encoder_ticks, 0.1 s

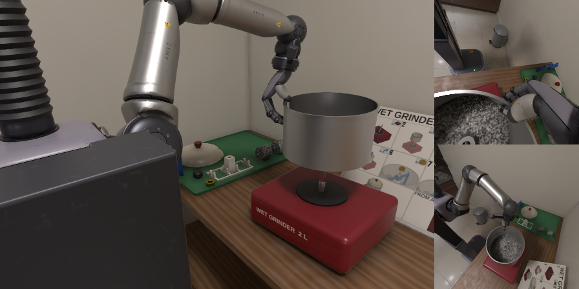R joints 156 19 -94 93 28 -82 -133, 101 -531 308, -47 -15 -87, 73 49 -48, 1, tips 13 38 101, 18 50 106, 6 53 107, -12 51 103. Torso joints 820. Base. Camera -396 -7 532, 78 -50 -38, -56 -83 -6
3818,2266,978,3108,2370,1116,533,1,13,38,101,18,50,106,6,53,107,-12,51,103,820,0,0,2048

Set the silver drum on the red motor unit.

3787,2266,1009,3174,2384,1210,525,0,18,68,82,16,23,93,4,34,98,-10,42,100,821,0,0,2048
